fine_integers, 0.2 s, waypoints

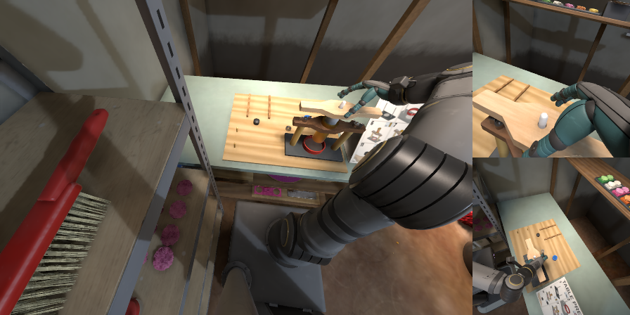R 446 -124 1052, 2 54 -84, 100 -2 0, 81, tips 13 -9 104, 18 87 105, 4 88 105. Base. Camera 6 167 1393, 51 6 -86, 12 -99 0
44610,-12367,105231,-19234,-18818,-5673,8060,1265,-875,10374,1781,8699,10496,354,8756,10530,0,0,0

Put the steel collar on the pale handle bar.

44499,-12652,106118,-19282,-18813,-5476,8060,1271,-970,10376,1769,8672,10542,361,8778,10528,-6,10,1
